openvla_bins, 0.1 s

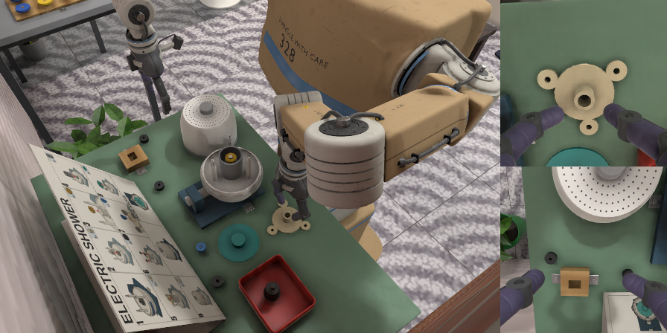R -218 -161 921, 0 60 80, 55 67 -50, 68, tips 0 -43 146, 0 42 146. L 88 94 892, 0 59 80, 56 67 -50, 34, tips 0 26 146, 0 -25 146. Base. Camera 831, 0 -60 -80

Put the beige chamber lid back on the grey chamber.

128 128 128 130 128 128 106 128 138 128 128 119 128 128 132 133 128 124 122 69 128 128 128 128 128 128 128 128 128
